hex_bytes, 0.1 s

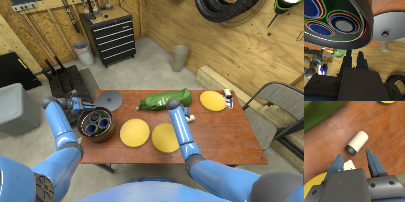R 223 785 442, 47 87 17, 87 -42 -25, 58. L -383 705 462, 65 68 34, -47 0 89, 16. Base. Head 0 54. Camera 875, 0 81 59, 100 0 0

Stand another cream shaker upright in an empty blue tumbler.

7DF7D87D97BC875A64630800800800800800800D4D800800800800800
